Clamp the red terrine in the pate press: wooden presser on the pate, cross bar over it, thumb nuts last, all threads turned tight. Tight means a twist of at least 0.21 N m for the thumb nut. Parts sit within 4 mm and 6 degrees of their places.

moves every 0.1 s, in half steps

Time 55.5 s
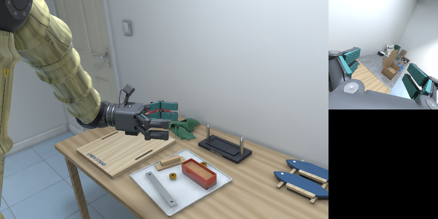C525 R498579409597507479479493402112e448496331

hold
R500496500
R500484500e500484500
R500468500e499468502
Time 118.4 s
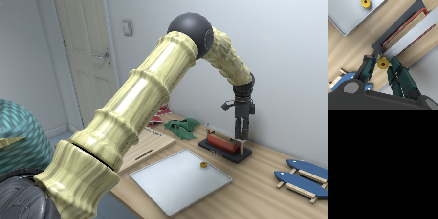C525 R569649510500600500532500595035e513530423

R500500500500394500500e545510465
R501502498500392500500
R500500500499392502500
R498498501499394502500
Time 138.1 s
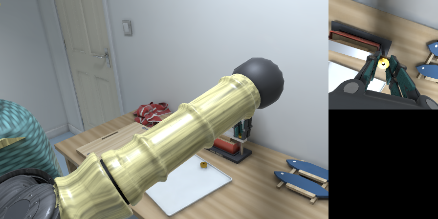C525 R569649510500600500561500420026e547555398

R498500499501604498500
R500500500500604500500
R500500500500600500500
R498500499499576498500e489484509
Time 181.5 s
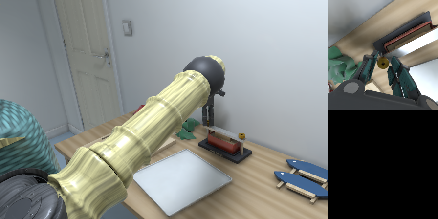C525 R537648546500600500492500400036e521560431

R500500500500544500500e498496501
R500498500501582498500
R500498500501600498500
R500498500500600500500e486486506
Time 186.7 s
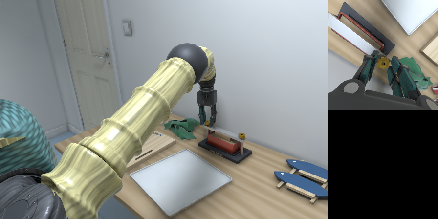C525 R537648546501600500411500545036e511551436

R498500499499394502500
R500500500500394500500e526518489
R498500499500398500500
R500500500500422500500
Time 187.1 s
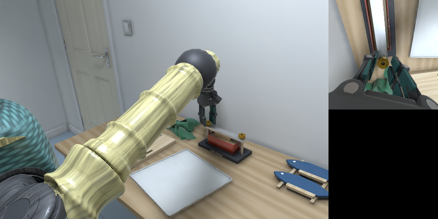C525 R537649546500600500408500462036e516555433

R500498500500450500500
R500498500500462500500
R498500499500464500500
R500500500500466500500
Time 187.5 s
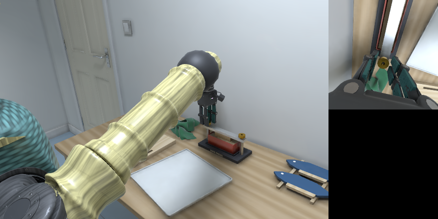C525 R537648546500600500423500436036e518556432

R500500500500466500500
R498500499500466500500e512512495
R498500499500464500500
R500500500500464500500
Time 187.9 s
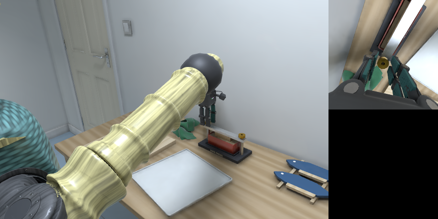C525 R537649546500600500442500418036e520558432

R500498500499466502500
R500500500500466500500
R500500500500460500500
R500498500500436500500
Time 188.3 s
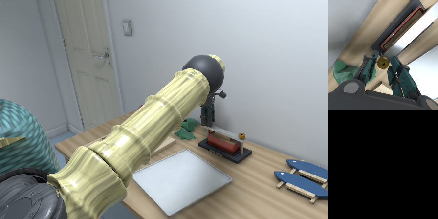C525 R537648546500600500469500405036e521559431

R498498499500410500500
R498500499500396500500e516520494
R498502499499392502500
R502500501499392502500
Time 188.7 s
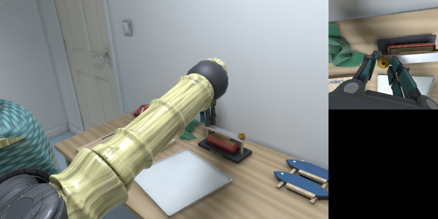C525 R537648546500600500544500410036e523562430

R500498500500394500500
R498500499500394500500e512518495
R498500501500400500500
R502500501500436500500
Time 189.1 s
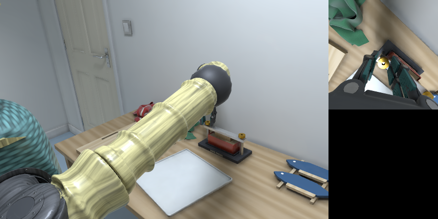C525 R537648546500600500593500463036e525565429

R500500500500484500478
R498500499500542500500
R500500500500586500500e493490502
R500498500500604500500
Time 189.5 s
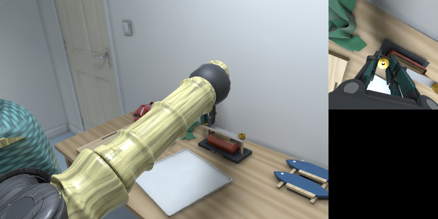C525 R537648546500600500572500431026e525564429

R500498500500608500500e490486505
R500498500501608498500
R500498500501608498500
R500498500501608498500e488482507
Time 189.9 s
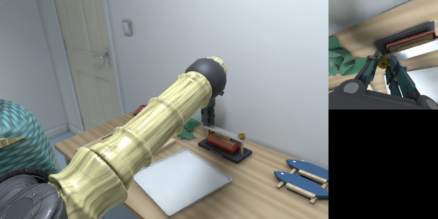C525 R537649546500600500501500400025e522561430

R500498500500604500500
R500498500500580500500
R500498500499552498500
R500498500499538498500
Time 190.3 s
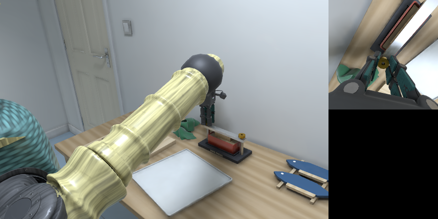C525 R537649546500600500450500413025e520558432

R500498500500536500500
R500498500500536500500e498498499
R500498500500534500500
R500498500500534500500
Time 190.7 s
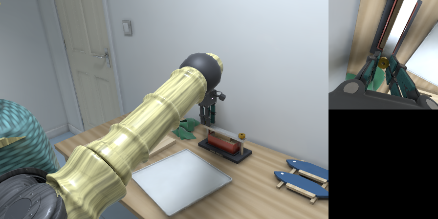C525 R537649546500600500429500429025e519557432

R500498500500536500500
R500498500501536498500
R500498500501536498500
R500498500500536500500
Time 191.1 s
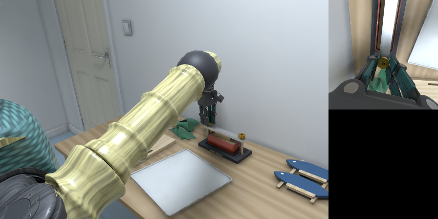C525 R537649546500600500413500451025e517556433

R500498500500536500500
R500498500500534500500
R500498500500534500500e496496501
R500498500501536498500
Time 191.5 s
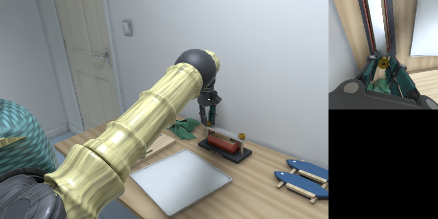C525 R537649546500600500403500475025e516555433

R500498500501536498500
R500498500500536500500
R500498500500540500500
R500498500500564500500e490492505
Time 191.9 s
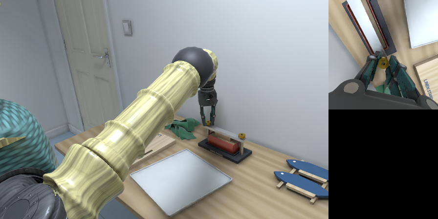C525 R537649546500600500400500506025e514553434

R500498500501592498500
R500498500501606498500
R500498500501608498500e476486512
R500498500498608499500
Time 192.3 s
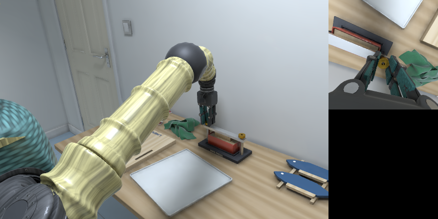C525 R537649546500600500426500567025e510550436

R500498500498604499500
R500498500501584498500
R500498500501562498500
R500496500501552498500
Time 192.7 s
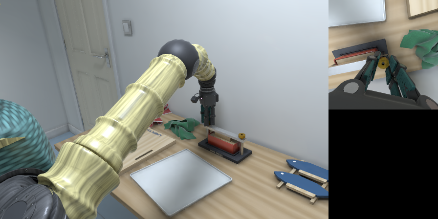C525 R537649546500600500484500599025e505548438

R500496500498552499500e489496503
R500496500498552499500
R500496500501550498500
R500496500501550498500
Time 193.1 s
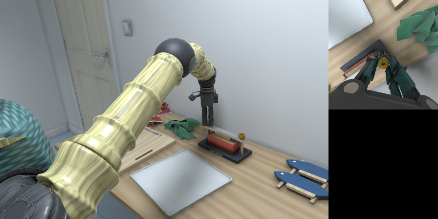C525 R537649546500600500522500598025e503547440

R500496500500548500500
R500498500500538500500
R500498500500526500500
R500498500501518498500
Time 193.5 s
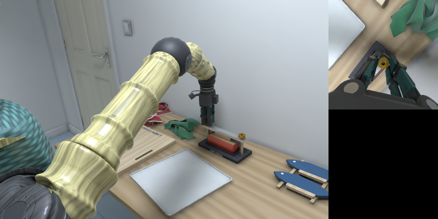C525 R537649546500600500545500589025e500547441

R500500500500500500500
hold
hold
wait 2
R500500500500504500500
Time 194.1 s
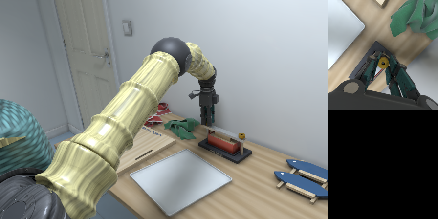C525 R537649546500600500544500590025e500547441

R500500500500526500500
R500500500500548500500
R500500500500540500500
hold
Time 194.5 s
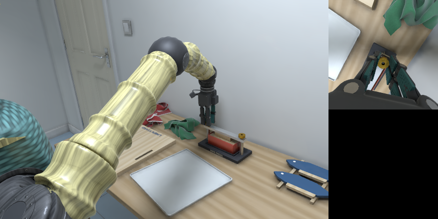C525 R537649546499600500563500578026e498546442

hold
hold
R500500500501518498500
R500500500501530498500
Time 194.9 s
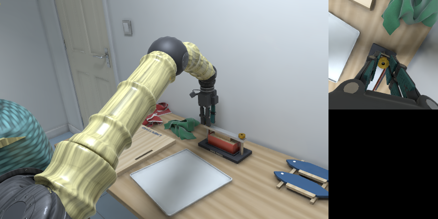C525 R537649546500600500567500574026e498546442

R500500500498524499500
hold
hold
R500500500500504500520
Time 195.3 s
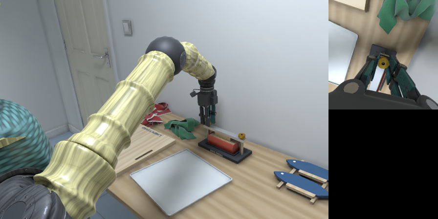C525 R537649546500600500574500568026e496546443

hold
hold
hold
R498494499
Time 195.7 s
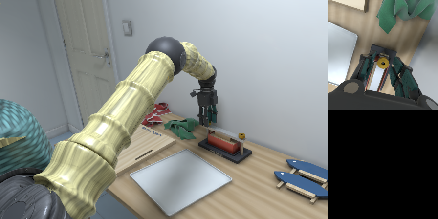C525 R537649546500600500575500567046e496546443

R499472498
R496448493
R487432471
R475430449e492406456
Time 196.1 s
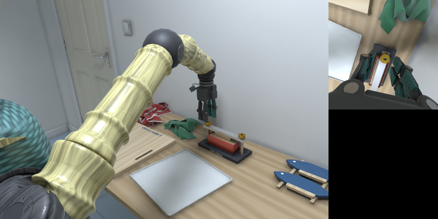C525 R536640543500600500575500567046e495538440

R468442430
R464458423
R469474435
R476482454
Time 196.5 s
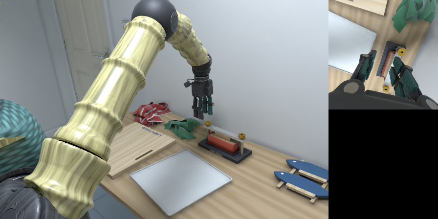C525 R529630529500600500575500567046e492518429

R486492475
hold
hold
hold
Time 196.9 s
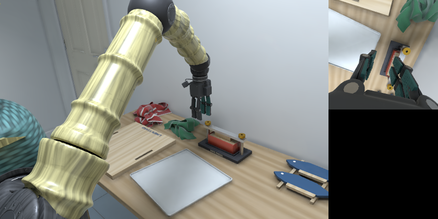C525 R528629525500600500575500567046e491514427

hold
hold
hold
hold
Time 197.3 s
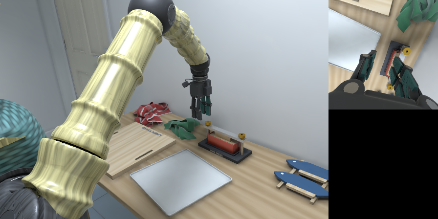C525 R528629525500600499575500567046e491515427

hold
hold
hold
hold
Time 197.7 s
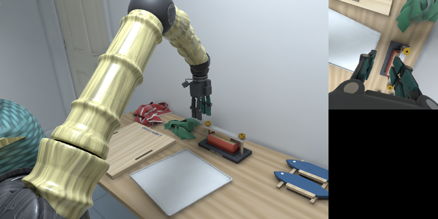C525 R528629525500600499575500567046e491515427

done
